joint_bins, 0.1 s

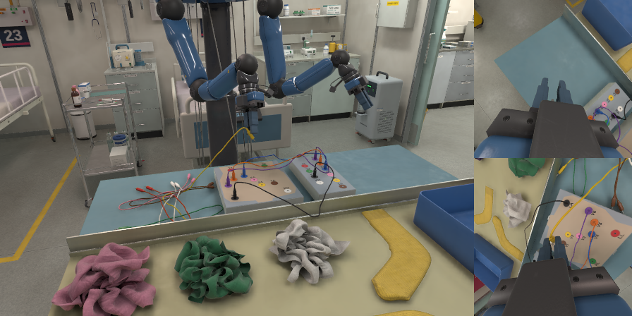R joints -29 24 97 -15 -99 81, 594 3 258, 44 -4 -90, -76 -54 -35, 10. L joints 42 3 122 0 -88 0, 429 533 254, 44 41 -80, 67 -74 -1, 21. Torso joints 837. Base. Camera 1576 -230 630, -89 16 -42, 19 98 -3

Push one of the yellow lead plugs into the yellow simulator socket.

122 126 120 120 137 123 0 128 128 128 128 128 128 57 128 128 128 128
